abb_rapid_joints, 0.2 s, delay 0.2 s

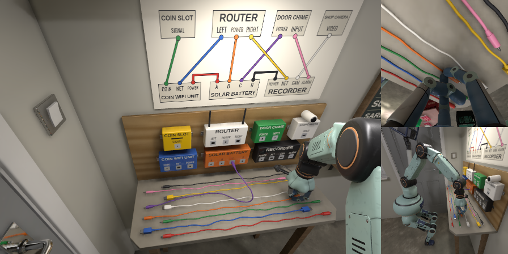R joints 30 34 93 5 42 45, 445 -285 777, 1 -5 -100, 20 -98 5, 12, tips 0 28 100, 7 3 145, -6 2 145. Torso joints 159. Base. Head -8 34. Camera 69 198 1428, 82 -11 -56, -13 -99 0
MoveAbsJ [30.3,33.8,92.5,5.4,42.2,44.7], vmax, fine, tool0;
g_MoveTo 11.8;
Set_thumb [0.0,27.8,100.5];
Set_index [6.6,2.6,144.8];
Set_middle [-6.4,2.4,144.8];
Set_torso [159.4];
Set_base [0.0,0.0,0.0];
Set_head [-7.5,34.1];

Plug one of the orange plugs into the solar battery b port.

MoveAbsJ [30.3,33.4,92.6,5.4,42.6,44.8], vmax, fine, tool0;
g_MoveTo 20.5;
Set_thumb [0.0,27.7,101.0];
Set_index [-13.1,2.5,133.3];
Set_middle [13.3,2.6,133.5];
Set_head [-7.5,34.2];
